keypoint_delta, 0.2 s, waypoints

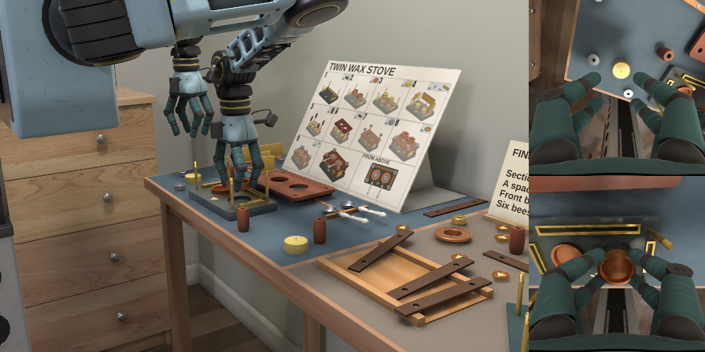R -59 301 1044, 0 100 0, 52 0 -85, 25, tips 19 -21 130, 19 21 130, -19 22 131, -19 -23 131. L -178 234 1253, 0 100 0, 79 0 -61, 36, tips 19 26 131, 19 -26 131, -19 -26 131, -19 26 131. Base. Camera 1179, -1 27 96, 100 3 0

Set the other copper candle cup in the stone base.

R501518499507501488492501513t500508497i500484495m500482494r500519493 L500500500497500503504500497t500501499i500500500m500500500r500500501 B500500500
